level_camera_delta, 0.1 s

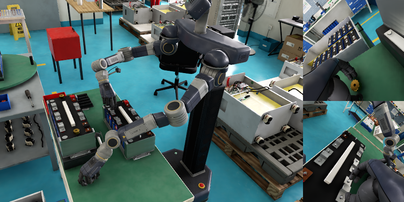R -186 802 1148, 1 100 0, 50 -1 -87, 29, tips 15 24 125, 23 68 125, 6 69 125, -10 40 66, -22 39 60. L -231 941 741, 0 100 0, 82 0 58, 40, tips 15 -19 124, 23 -74 125, 6 -75 125, -10 -41 66, -22 -39 60. Base. Camera 962, 3 55 83, 100 -6 0

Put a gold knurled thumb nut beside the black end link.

R500500500500500500499t500500500i500500500m500500500r500500500l500500500 L500500500500500500499t500497500i500502500m500502500l500500500 B500500500
